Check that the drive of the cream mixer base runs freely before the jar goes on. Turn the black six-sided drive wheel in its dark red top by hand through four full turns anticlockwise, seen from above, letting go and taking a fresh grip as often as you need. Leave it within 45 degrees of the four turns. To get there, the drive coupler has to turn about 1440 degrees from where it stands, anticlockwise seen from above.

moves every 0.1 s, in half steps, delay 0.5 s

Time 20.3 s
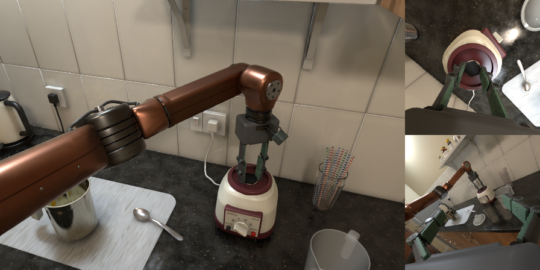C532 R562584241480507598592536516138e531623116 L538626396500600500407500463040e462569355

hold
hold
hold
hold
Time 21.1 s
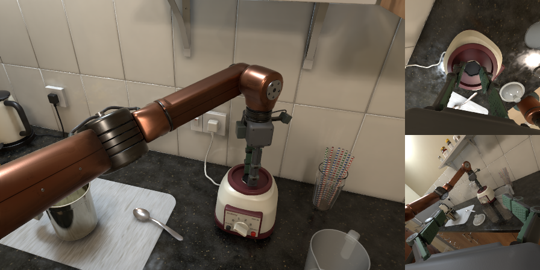C532 R563584241480507598592536516138e531623116 L539626396500600500506500400040e463571354

hold
L501500497500508500500
L501500497500548500500
L499500498500596500500
L500498500500632500500
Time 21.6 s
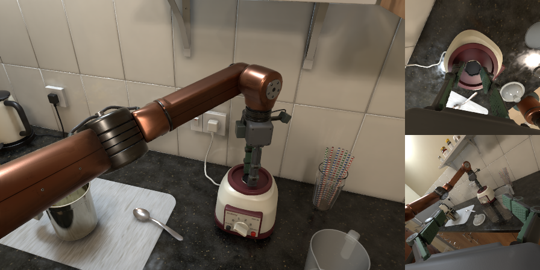C532 R563584241480507598592536516138e531623116 L538626396500600500506500400045e463571354

L500498500500642500500
L500500500500644500500
L498500501500644500500
L498500501500646500500
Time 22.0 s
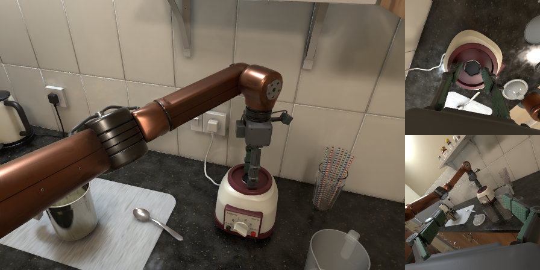C532 R563584241480507598592536516138e531623116 L538626396500600500491500400053e463571354

L500498500502646499500e497500502
L500498500502646499500
L501500497500646500500
L500500500500644500500
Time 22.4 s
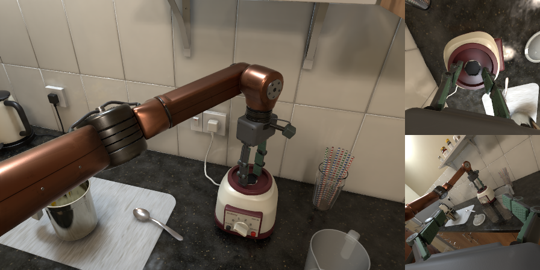C532 R563584241480507598592536516138e531623116 L539626396500600500427499432053e463569355

L500500500500644500500
L500498500499644498500
L499500498500646500500
L499498498500646500500
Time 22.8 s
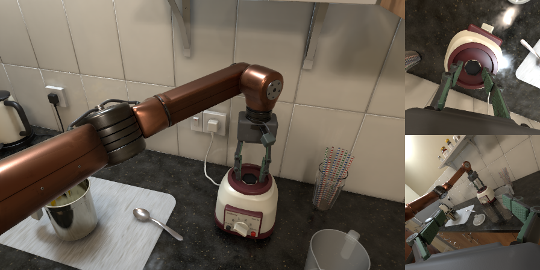C532 R563584241480507598592536516138e531624116 L538626396500600500403500523053e462568355

L498500501500646500500
L500498500500644500500e500500500
L500500500500644500500
L499500498500644500500
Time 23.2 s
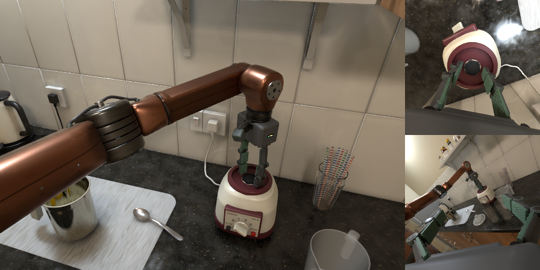C532 R563584241480507598592536516138e531623116 L539626396500600500446500584053e462566355

L500500500500646500500
L500498500500646500500
L500498500500646500500
L500498500500644500500
